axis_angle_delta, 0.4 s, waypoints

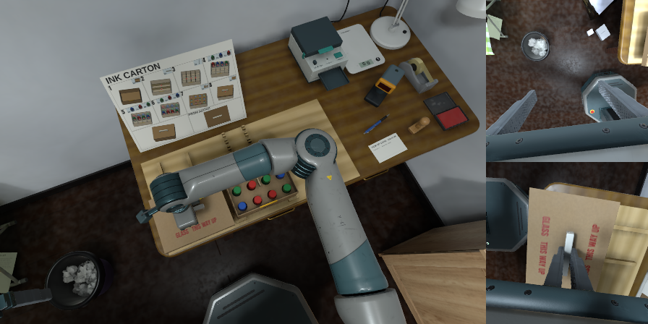R 552 -20 130, 0 0 -100, 99 -10 0, 13. L 498 393 299, 0 0 -100, 0 -100 0, 128. Base. Camera 358 -89 993, 28 -16 -95, -48 -88 1

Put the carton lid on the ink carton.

right position: -0.6 -16.1 2.4; rotation: 0.33 0.94 0.00 0.5; gripper: 0.0
left position: 0.0 -0.1 0.0; rotation: 0.98 0.19 -0.03 0.1
base: 0.0 0.0 0.0
